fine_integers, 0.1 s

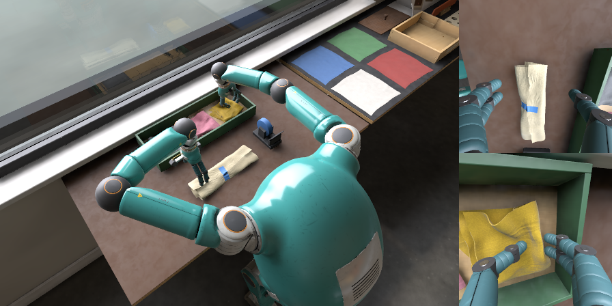R 694 -259 39, 0 -28 -96, 0 -96 28, 27, tips 0 -22 145, 12 21 147, -12 21 147. L 426 141 134, -1 -1 -100, 100 -2 -1, 108, tips 0 63 146, 12 -62 147, -12 -62 147. Base. Camera -185 440 1119, 48 -37 -80, -63 -78 -2
69366,-25946,3923,28628,-55,32,2674,0,-2246,14546,1151,2127,14684,-1152,2149,14661,42590,14054,13415,22470,21930,-277,10792,0,6312,14568,1151,-6186,14666,-1152,-6196,14688,0,0,0

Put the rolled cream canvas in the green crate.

69320,-25974,4071,28665,-50,-3,2698,0,-2264,14545,1152,2144,14679,-1152,2164,14656,42607,14084,13414,22469,21930,-277,10762,0,6301,14574,1151,-6202,14680,-1152,-6186,14697,-5,9,0
